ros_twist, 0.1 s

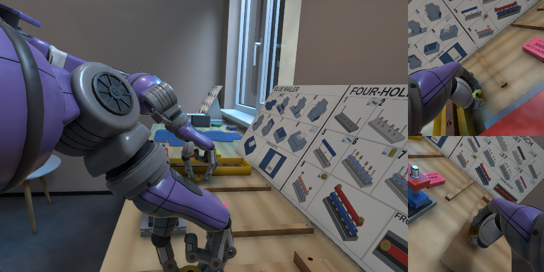R 489 -247 26, 0 0 -100, 100 8 0, 20, tips 15 28 124, 24 63 126, 6 62 125, -10 41 60. L 556 118 19, 0 0 -100, -99 11 0, 20, tips 15 -29 125, 24 -64 125, 6 -64 126, -10 -41 60. Base. Camera 448 -521 247, 18 97 -19, 98 -18 4

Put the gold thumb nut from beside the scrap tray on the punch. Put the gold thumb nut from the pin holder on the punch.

right_twist: {linear: {x: 0.000, y: -0.001, z: 0.064}, angular: {x: 0.00, y: 0.00, z: 0.00}}
right_gripper: {position: 0.005}
right_thumb: {thumb_x: 0.000, thumb_y: 0.000, thumb_z: 0.000}
right_index: {index_x: 0.000, index_y: 0.000, index_z: 0.000}
right_middle: {middle_x: 0.000, middle_y: 0.000, middle_z: 0.000}
right_ring: {ring_x: 0.000, ring_y: 0.000, ring_z: 0.000}
left_twist: {linear: {x: 0.000, y: 0.000, z: 0.062}, angular: {x: 0.00, y: 0.00, z: 0.00}}
left_gripper: {position: 0.005}
left_thumb: {thumb_x: -0.010, thumb_y: 0.042, thumb_z: 0.010}
left_index: {index_x: 0.010, index_y: -0.030, index_z: 0.009}
left_middle: {middle_x: 0.003, middle_y: -0.024, middle_z: 0.010}
left_ring: {ring_x: 0.000, ring_y: -0.010, ring_z: -0.016}
cmd_vel: {linear: {x: 0.000, y: 0.000}, angular: {z: 0.00}}
